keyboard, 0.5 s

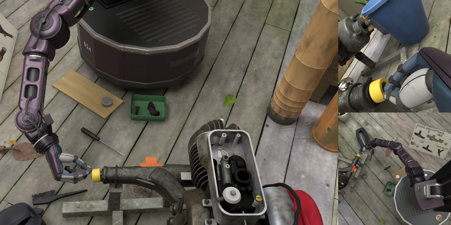R -119 829 474, 96 27 -6, -13 26 -96, 0, tips 12 29 104, 17 35 101, 4 34 101, -8 34 52, -17 33 47. Base. Camera 1041, 8 76 64, 99 -11 0

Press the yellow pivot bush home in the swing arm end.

> d13 w1 ring 0 0 -2 little 0 1 -2 B 0 0 -0.1
